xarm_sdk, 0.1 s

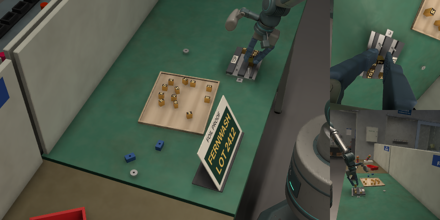R 298 -378 70, 28 -6 -96, 92 -26 28, 18. Base. Camera 547 1064 1225, 3 -71 -70, -100 -2 -3
arm.set_servo_cartesian([298.1, -378.1, 70.4, 163.5, -1.1, 74.7])
arm.set_gripper_position(167)
base.move(0.0, 0.0, 0.0)

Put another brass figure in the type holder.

arm.set_servo_cartesian([295.1, -382.8, 65.0, 163.5, -0.6, 70.2])
arm.set_gripper_position(94)
